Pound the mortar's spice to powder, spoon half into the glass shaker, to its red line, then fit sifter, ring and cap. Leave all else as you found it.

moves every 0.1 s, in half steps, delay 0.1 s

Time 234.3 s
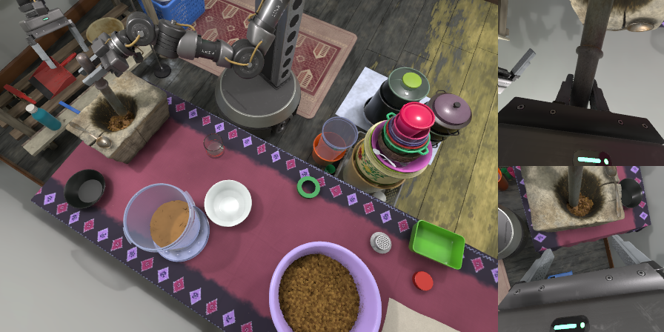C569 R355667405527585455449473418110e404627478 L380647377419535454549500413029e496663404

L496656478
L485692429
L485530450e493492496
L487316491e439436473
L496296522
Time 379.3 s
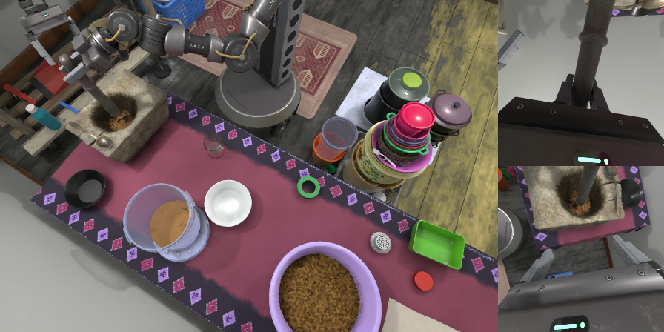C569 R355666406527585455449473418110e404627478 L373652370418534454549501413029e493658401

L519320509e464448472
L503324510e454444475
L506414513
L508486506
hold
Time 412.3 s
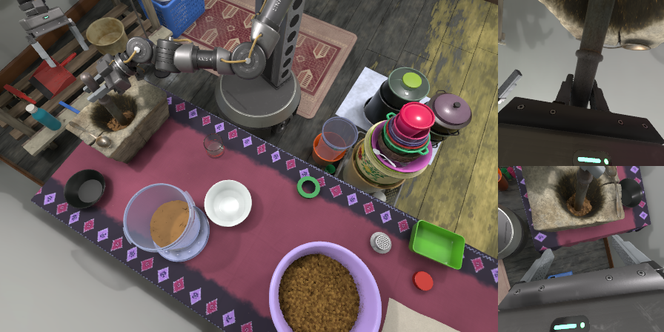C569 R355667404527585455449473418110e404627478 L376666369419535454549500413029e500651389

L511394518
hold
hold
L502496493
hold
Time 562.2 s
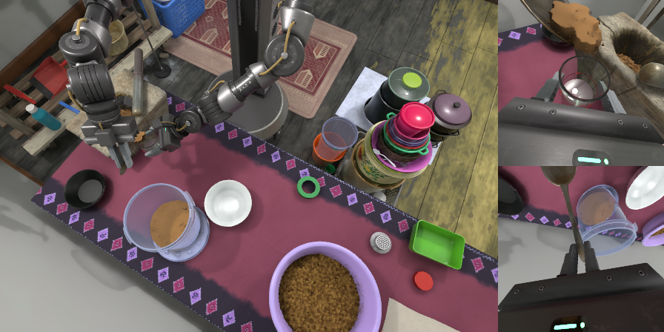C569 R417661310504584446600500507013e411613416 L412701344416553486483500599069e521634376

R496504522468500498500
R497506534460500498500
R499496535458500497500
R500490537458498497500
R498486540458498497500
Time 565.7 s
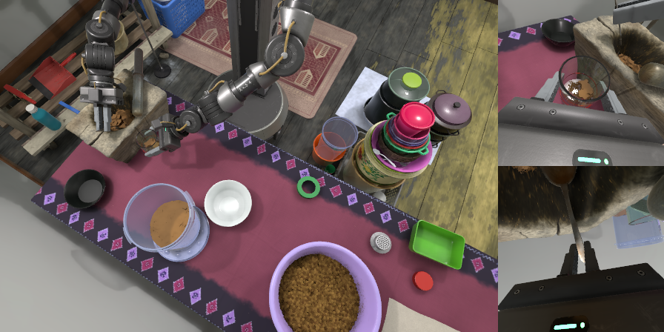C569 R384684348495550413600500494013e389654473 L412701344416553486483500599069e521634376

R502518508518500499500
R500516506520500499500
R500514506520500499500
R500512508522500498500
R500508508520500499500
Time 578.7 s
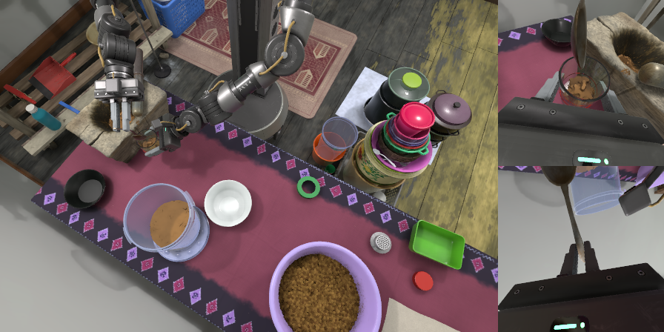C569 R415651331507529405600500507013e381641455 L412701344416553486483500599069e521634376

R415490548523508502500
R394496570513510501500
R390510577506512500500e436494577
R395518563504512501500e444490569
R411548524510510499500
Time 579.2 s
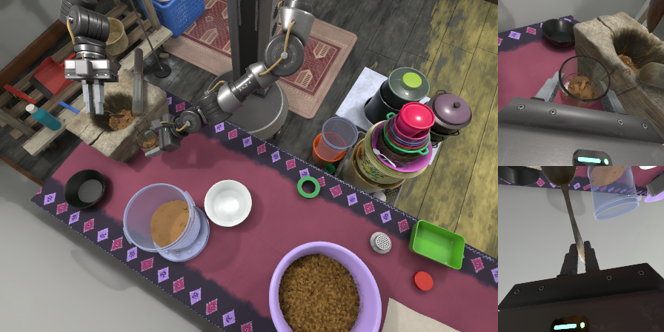C569 R396648343500544410600500500013e368637463 L412701344416553486483500599069e521634376

R429584482514508498500
R457602472512504499500
R482606488
R497590503
R502572506
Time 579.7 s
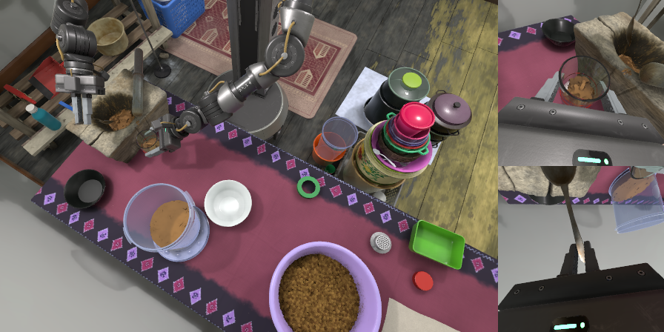C569 R381667343496552414600500495013e367637466 L412701344416553486483499599069e521634376

R500552508
R503540510496500501500
R504528514494500502500
R505522517492500500500
R501516518492500500500e499508521
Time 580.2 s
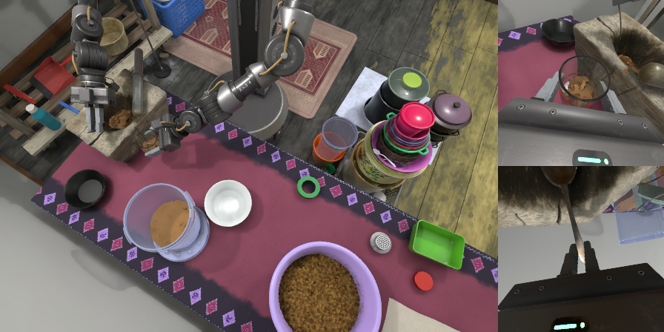C569 R381680345495550413600500495013e371642469 L412701344416553486483500599069e521634376

R500520516
R499522513502500499500
R501524510508500500500
R500520508513502501500
R500520508516500500500
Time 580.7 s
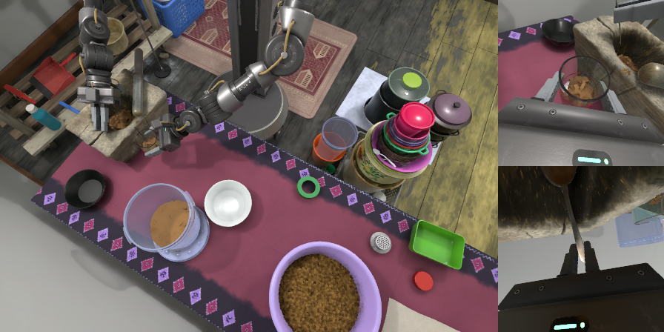C569 R381685348496549413600500495013e371643472 L412701344416553486483500599069e521634376

R500516506518500499500
R500516506522500498500
R502514506522500498500
R502512506522500498500
R502506508518500499500
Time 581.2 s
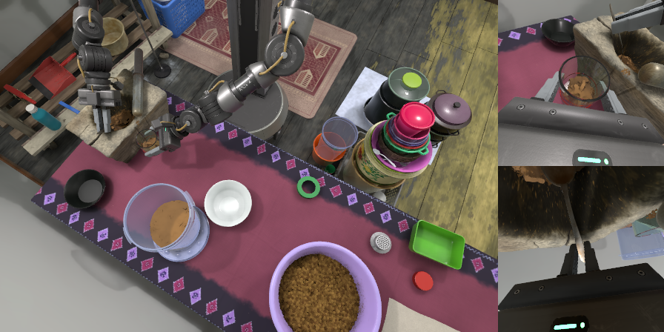C569 R381690350496562422600500494013e371641468 L412701344416553486483500599069e521634376

R501502512515500500500
R501498510515500500500
R500500506518500499500
R501500502522500498500
R500502500522500498500
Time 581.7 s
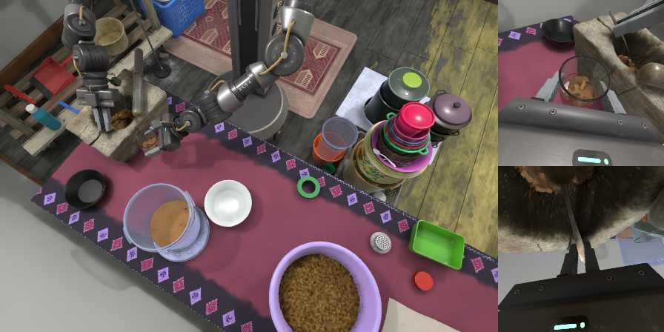C569 R381690352496573431600500494013e370639464 L412701344416553486483500599069e521634376

R502500499522500498500
R502500499520500499500
R502498499522500498500
R501498498522500498500
R499486498518500499500
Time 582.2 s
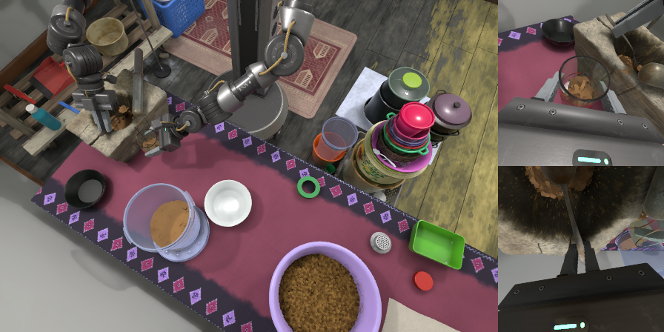C569 R381691352497584446600500495013e372634454 L412701344416553486483500599069e521634376

R500470500
R500448500500500500500
R500432500496500499500
R498420494496500501500e482472486
R501416487498500501500e482458472
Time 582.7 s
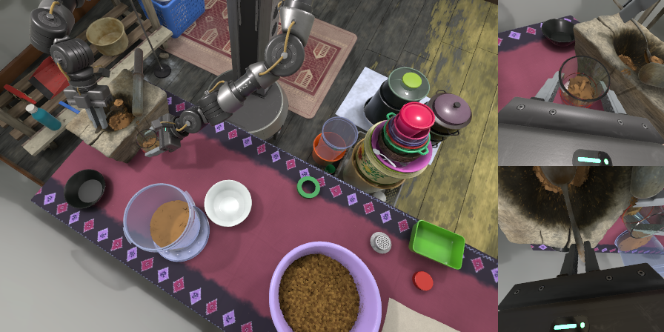C569 R381682352498587451600500494013e372630448 L412701344416553486483500599069e521634376

R514420474500498500500e494452456
R529430461
R551450443500494500500
R568472430500494500500
R578490419500492500500
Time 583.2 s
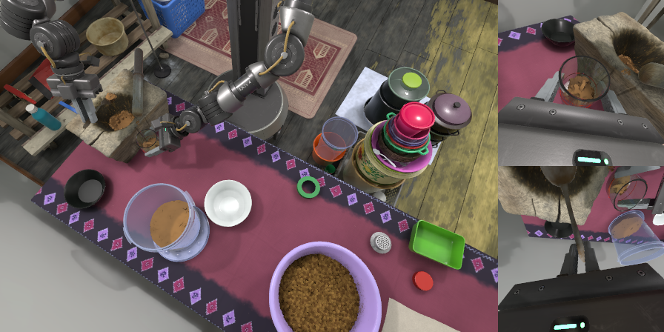C569 R386664344498587450600500496013e373620437 L412701344416553486483500599069e521634376

R583496416500492500500
R583498416498492501500
R584498418498492501500
R583494416494492502500
R583488416490492501500
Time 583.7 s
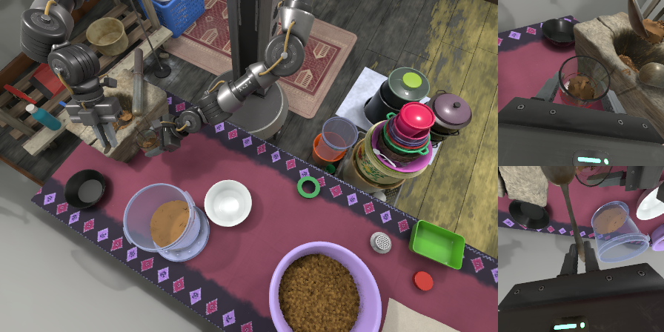C569 R406663324502587450600499503013e390610420 L412701344416553486483500599069e521634376

R559490441490494501500
R528494472
hold
hold
hold
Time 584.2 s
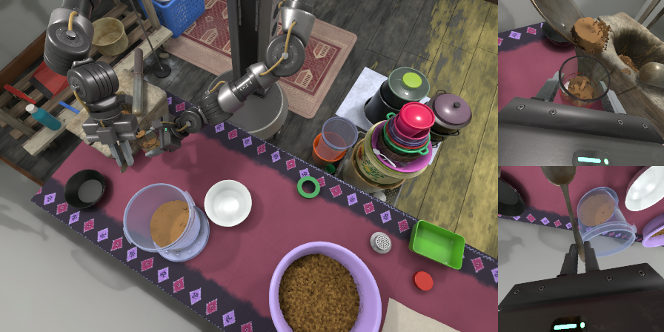C569 R418661312504584446600500507013e403602412 L412701344416553486483500599069e521634376

hold
hold
R500502508485500500500
R496504518470500498500
R494506531462500496500
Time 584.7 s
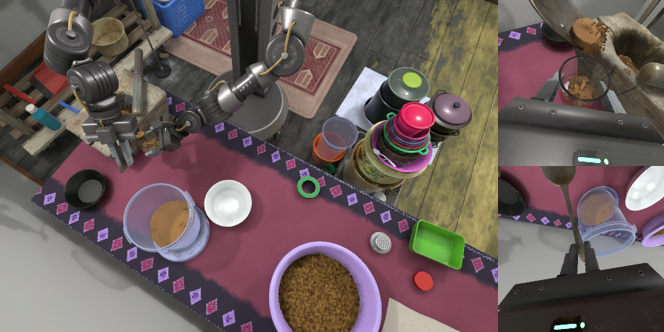C569 R418661311504583444600500507013e401604414 L412701344416553486483499599069e521634376

R495496535457500495500
R500490537458498497500
R502486539458498497500
R501484541458500497500
R497484544458500497500
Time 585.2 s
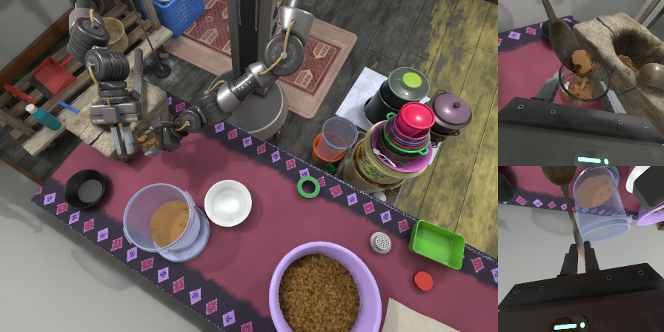C569 R417660320506560420600500507013e384626434 L412701344416553486483500599069e521634376

R496484547458500497500
R496486549458500497500
R496482540466500497500
R497472528477500500500
R498456507496500501500
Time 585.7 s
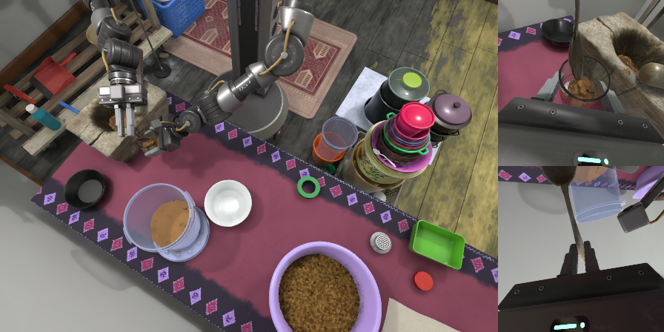C569 R416657331507530405600500508013e377638452 L412701344416553486483500599069e521634376

R500450494515500500500
R471456500525504502500
R434476524530508502500
R400492554523510502500e434470538
R390498575513512501500e429480567
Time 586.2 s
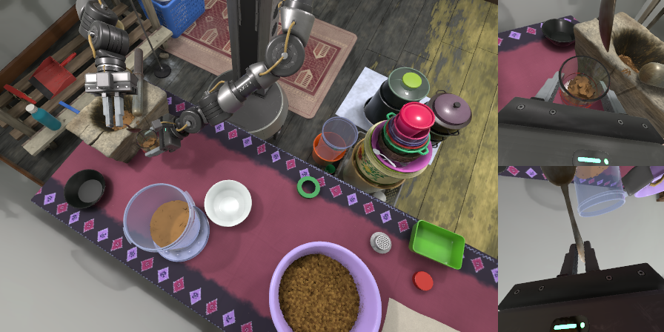C569 R411647333505539408600500505013e371632452 L412701344416553486483499599069e521634376

R392514568508512500500e437486573
R403532547508510500500
R425566508514508498500
R447598479520508499500
R472608474516504500500
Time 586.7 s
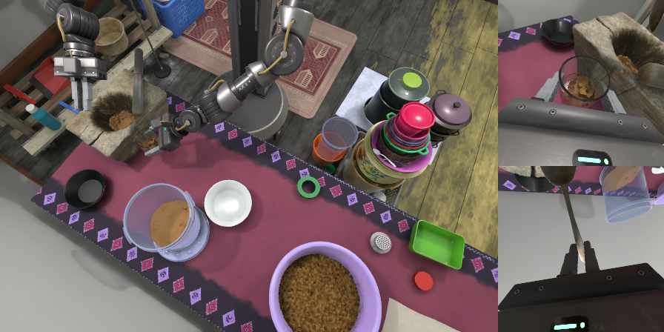C569 R386653345497548413600500497013e359629465 L412701345416553486483500599069e521634376

R491596488
R499578502e519522503
R502562508e516518506
R501544510496500501500e509516512
R502532514492500500500e508518521
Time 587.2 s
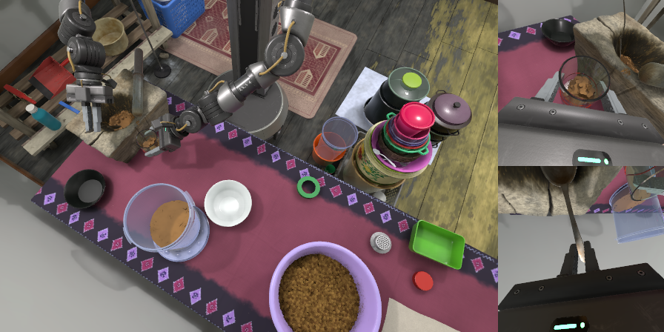C569 R383675342496555416600500495013e365633462 L412701344416553486483500599069e521634376

R503522518490500501500e503518526
R501516520488500501500
R501518520
R500520516
R501522510502502499500
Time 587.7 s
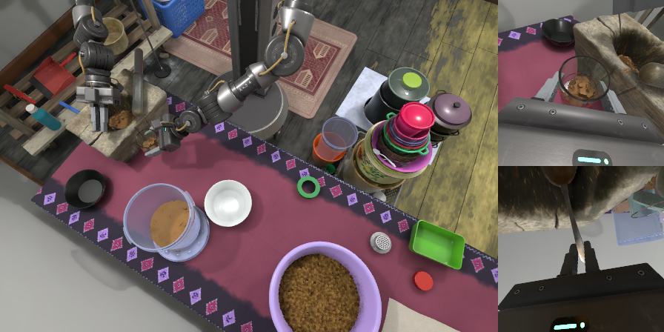C569 R383682347495548413600500495013e366638468 L412701344416553486483500599069e521634376

R503522510506502498500
R502520508512500499500
R500520508516500500500
R500518506518500499500
R500516508520500499500
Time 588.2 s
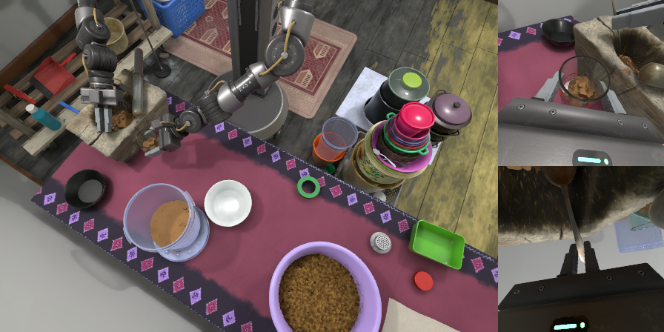C569 R383687349495554416600500494013e367638468 L412701344416553486483500599069e521634376

R500512508520500499500
R500512508522500498500
R500508508520500499500
R500504508518500499500
R500504508518500499500
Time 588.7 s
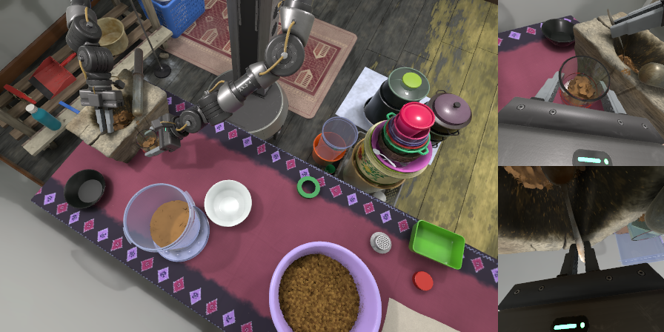C569 R383690351496568426600500494013e366635464 L412701344416553486483500599069e521634376

R499500504518500499500
R499498502520500499500
R499500502520500499500
R498500499522500498500
R498502499524500498500e511472449
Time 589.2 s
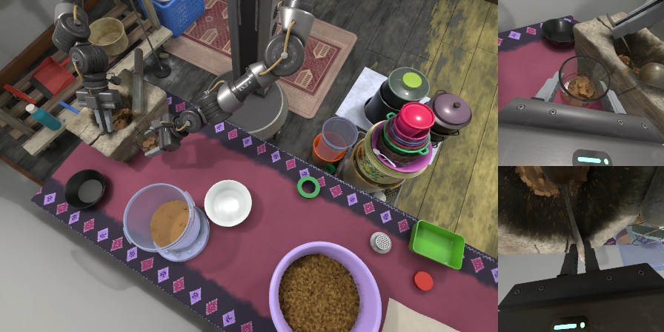C569 R383691352497578438600500494013e367632457 L412701344416553486483500599069e521634376

R497500497524500498500
R499500498523500500500
R500484500516500500500
R501462502506500500500
R501440502496500501500
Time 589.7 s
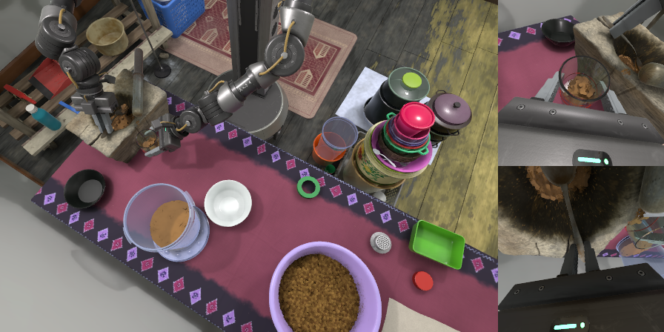C569 R382690351497588453600500494013e370626446 L412701344416553486483500599069e521634376

R500428500492500500500
R498418494
R498414486
R515422471500498500500
R534432456500496500500
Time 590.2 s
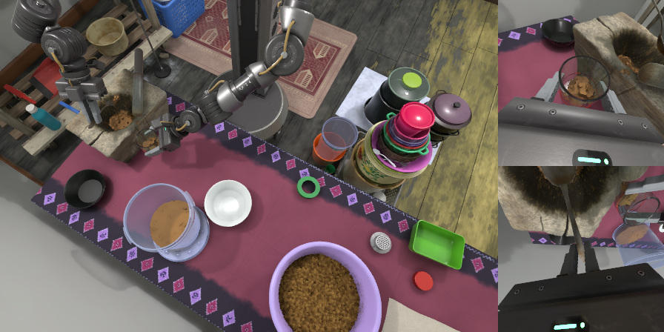C569 R382673350497587450600500494013e367621444 L412701344416553486483500599069e521634376

R556452437500494500500
R571476425500492500500
R582494418500492500500
R583498416500492500500
R581498416498492501500
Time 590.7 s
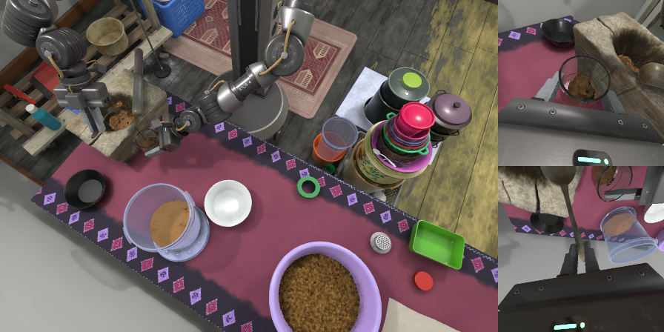C569 R395663335500587451600499500013e378612428 L412701344416553486483500599069e521634376

R580496412496492501500
R576494411494492502500
R573490410490494501500
R553490434490496501500
R526496466
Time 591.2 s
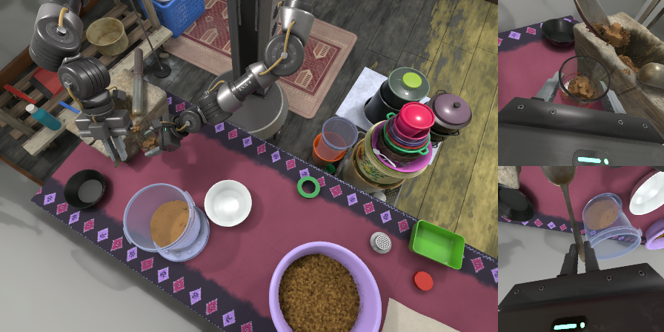C569 R414662313504585448600499506013e401599412 L412701344416553486483500599069e521634376

hold
R496500501
hold
hold
hold
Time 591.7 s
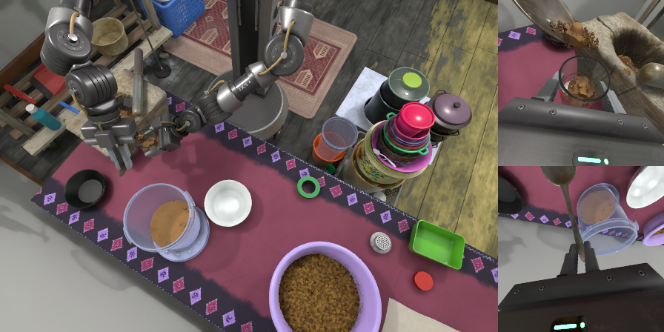C569 R417662309504584446600500507013e408596410 L412701344416553486483500599069e521634376

R499500504489500499500
R497502513481500499500
R496508522475500498500
R496502524470498498500
R498498530464498497500
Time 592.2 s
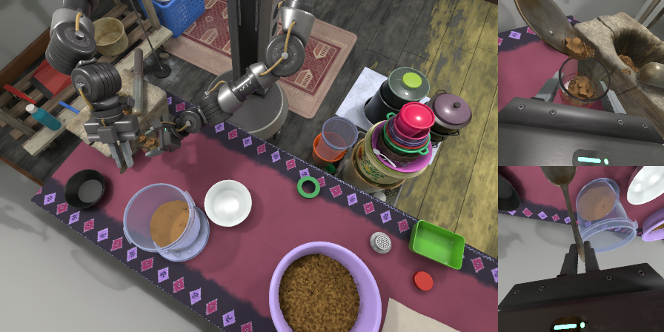C569 R417662311504578438600500507013e397607416 L412701344416553486483500599069e521634376

R501490533460500496500
R500484539458500497500
R499482542456500497500
R497482544456498497500
R498484546455498495500e461544572
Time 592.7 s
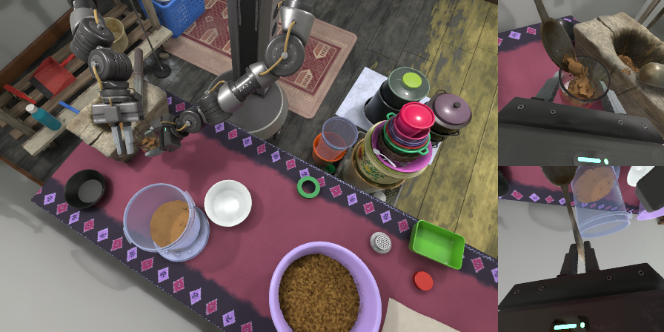C569 R417660319506554416600500507013e381624435 L412701344416553486483500599069e521634376

R496484547458500497500
R496480540467500499500
R496472530479500499500
R498458515496500499500
R497450505513500501500
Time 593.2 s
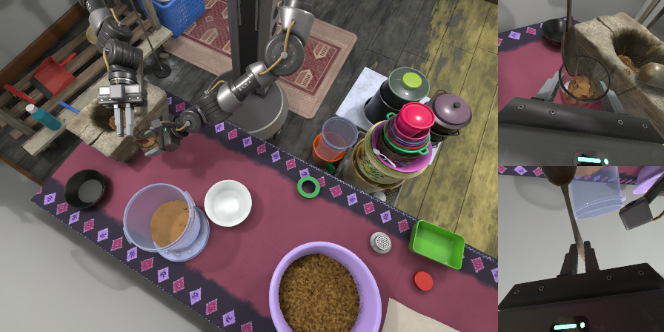C569 R416655330507527404600500508013e374633450 L412701344416553486483500599069e521634376

R475454509523504502500
R438474525530508502500e449454503
R406492552523510502500e433464537
R391496573513510501500e427476567
R387510574506510500500e434486580
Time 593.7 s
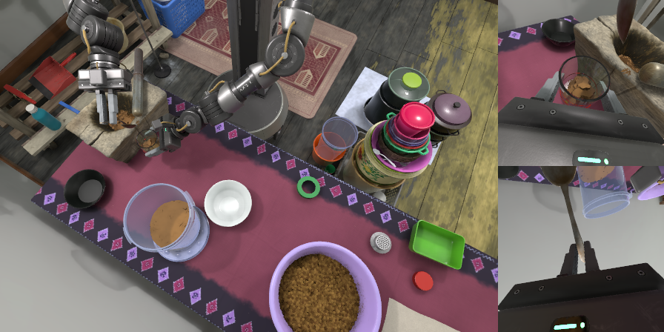C569 R407647335503542409600500503013e364625451 L412701344416553486483499599069e521634376

R391522556508510500500e448484568
R401550516514510498500e473486530
R414582480520508499500e499492490
R444598469516504500500e519508476
R475598484e525524487
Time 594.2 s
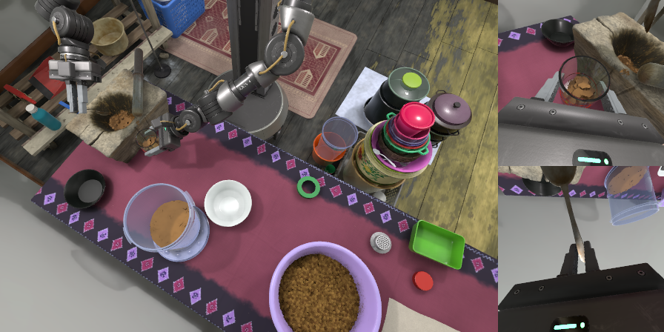C569 R381656344496551414600500495013e354622463 L412701345416553486483500599069e521634376

R496588501e525532500
R502572508
R503550510498500501500
R503536512496500501500
R504524514492500500500
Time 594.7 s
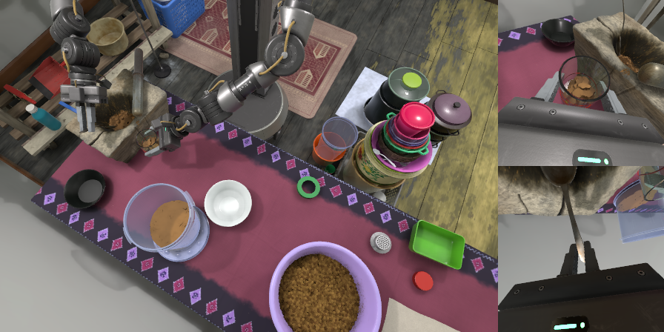C569 R378676343496554416600500495013e359628462 L412701344416553486483500599069e521634376

R501520518490502501500
R501518520
R501520518496500501500
R502520514
R501524512502500499500
